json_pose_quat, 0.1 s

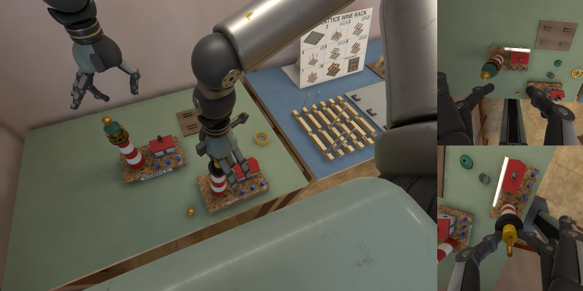R 364 -118 1043, -3 -2 -100, -91 -41 4, 21, tips 0 -21 145, 23 87 141, 0 18 147, -23 78 145. L 585 76 1165, 0 1 -100, 0 -100 -1, 55, tips 0 37 145, 23 -102 129, 0 -36 147, -23 -103 129. Base. Head -21 57. Camera 121 -25 1530, 50 -19 -84, -36 -93 0
{"right": {"position": [0.364, -0.118, 1.043], "rotation": [0.017, 0.839, -0.543, -0.006], "gripper": 0.021, "thumb": [0.000, -0.021, 0.145], "index": [0.023, 0.087, 0.141], "middle": [0.000, 0.018, 0.147], "ring": [-0.023, 0.078, 0.145]}, "left": {"position": [0.585, 0.076, 1.165], "rotation": [0.003, -1.000, 0.000, -0.001], "gripper": 0.055, "thumb": [0.000, 0.037, 0.145], "index": [0.023, -0.102, 0.129], "middle": [0.000, -0.036, 0.147], "ring": [-0.023, -0.103, 0.129]}, "base": [0.000, 0.000, 0.000], "head": [-0.365, 0.999]}

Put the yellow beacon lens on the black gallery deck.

{"right": {"position": [0.364, -0.118, 1.046], "gripper": 0.023, "thumb": [0.000, -0.023, 0.145], "index": [0.023, 0.087, 0.142], "middle": [0.000, 0.019, 0.147]}, "left": {"position": [0.584, 0.076, 1.165], "gripper": 0.056, "thumb": [0.000, 0.038, 0.145], "index": [0.023, -0.102, 0.130], "ring": [-0.023, -0.102, 0.130]}}
